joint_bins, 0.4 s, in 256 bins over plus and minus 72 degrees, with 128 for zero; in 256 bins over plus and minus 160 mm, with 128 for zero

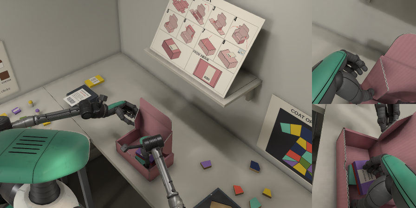R joints 58 18 -56 96 45 -74 10, 516 54 860, -1 -3 -100, 66 75 -3, 76, tips 15 2 124, 21 93 125, 4 92 125, -12 93 121, -28 94 107. L joints 48 63 -48 105 60 -26 78, 606 185 934, 27 -79 -55, -95 -32 -1, 41, tips 15 -17 124, 21 -73 125, 4 -73 125, -13 -73 122, -28 -77 109. Torso joints 224. Base. Camera -155 -522 1972, 58 45 -68, 62 -78 0

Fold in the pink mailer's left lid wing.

128 128 128 128 128 128 128 213 128 128 128 128 128 128 128 129 128 128 128 128 128 128 128 127 124 129 129 121 125 133 76 127 124 128 128 131 128 128 133 128 128 134 128 128 133 128 128 128 128 128
